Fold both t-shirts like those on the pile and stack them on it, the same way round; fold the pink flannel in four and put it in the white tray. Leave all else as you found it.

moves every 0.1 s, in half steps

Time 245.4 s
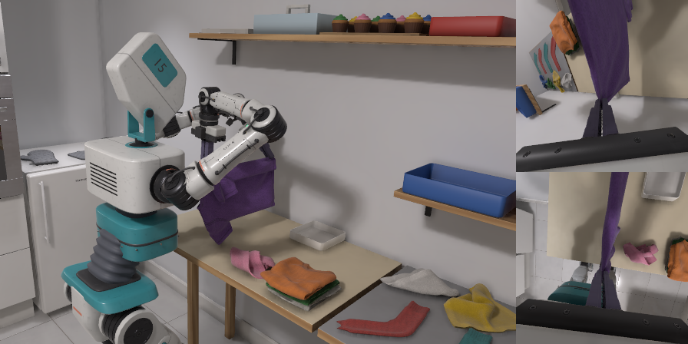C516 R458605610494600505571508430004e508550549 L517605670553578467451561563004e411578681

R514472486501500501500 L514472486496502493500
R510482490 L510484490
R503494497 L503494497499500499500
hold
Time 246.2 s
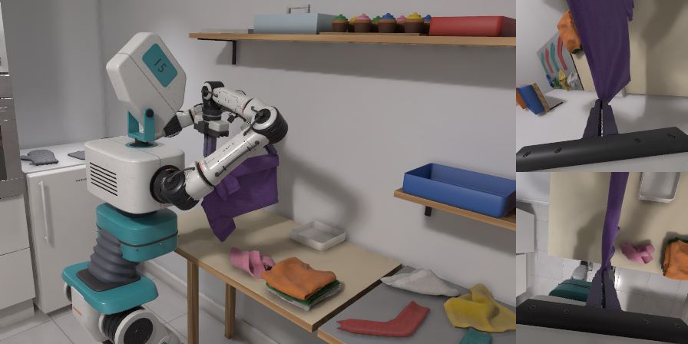C516 R460601608494600506571509430004e509550546 L519601668555575465453563562004e413578679

hold
hold
hold
hold
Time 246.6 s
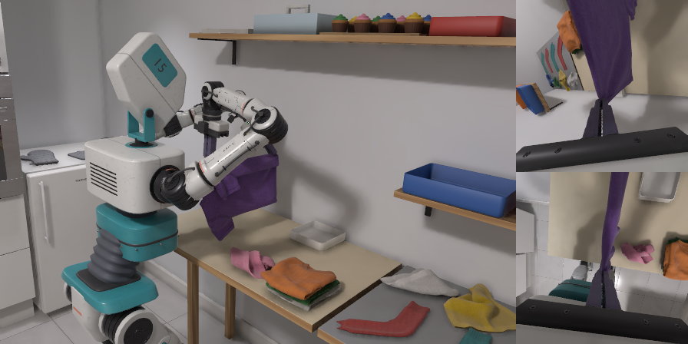C516 R460601608494600506571509430004e509550546 L519601668555575465453563562004e413578679

hold
hold
hold
hold
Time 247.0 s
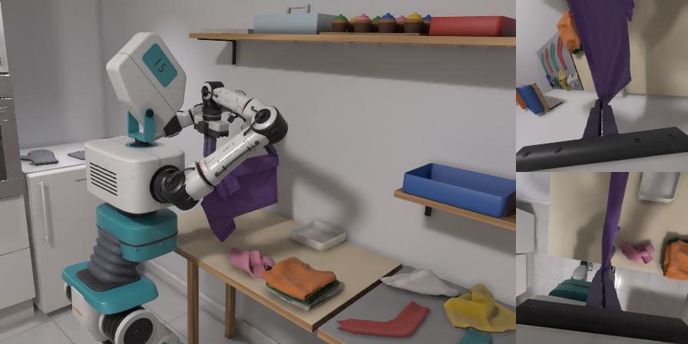C516 R460601608494600506571509430004e509550546 L519601668555575465453563562004e413578679

hold
hold
hold
hold
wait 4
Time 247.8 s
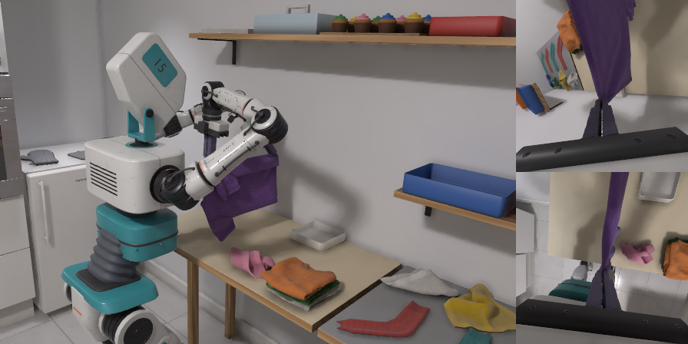C516 R460601608494600506571509430004e509550546 L519601668555575465453563562004e413578679

R512500489 L513500487499500499500
R524500476501500501500 L524502476497500497500
R530502471 L530502471497500497500
R527502474501500501500 L529502472496500496500
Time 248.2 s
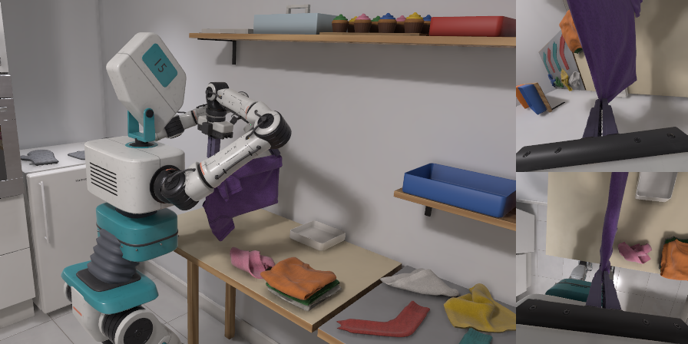C516 R464601604493600507571510430004e511553540 L523601664556574463454565561004e416578676

R524502474 L526502475
R526504475 L526504478496500496500
R527508474 L529506472497502494500
R527510474 L529510472
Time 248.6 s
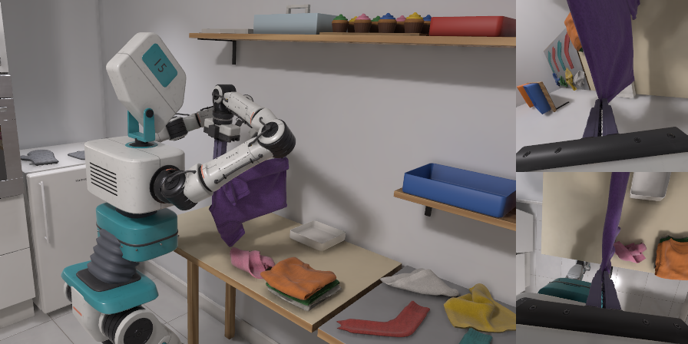C516 R469602599493599507571510431004e514558533 L528602659558572461456568559004e420580672

R524514476 L524514476497500497500e514502483
R517520480 L517520483497500497500
R504526496499500499500 L504524499
R490530510497500497500 L491530511501500501500
